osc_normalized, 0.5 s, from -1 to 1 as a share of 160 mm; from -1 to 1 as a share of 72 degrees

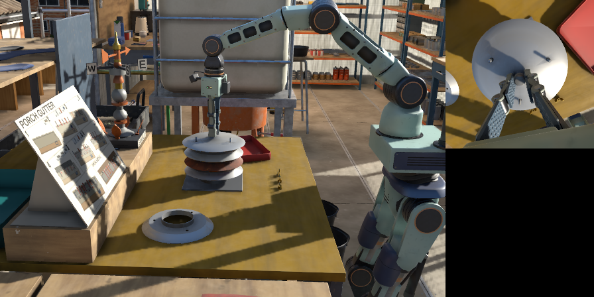R 643 -15 1063, 0 0 -100, -27 -96 0, 21. Base. Camera 556 1664 1548, 3 -95 -31, -100 -4 1

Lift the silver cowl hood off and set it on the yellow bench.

[-0.001, 0.012, 0.366, 0.000, 0.000, 0.000, 0.86, 0.000, 0.000, 0.000]
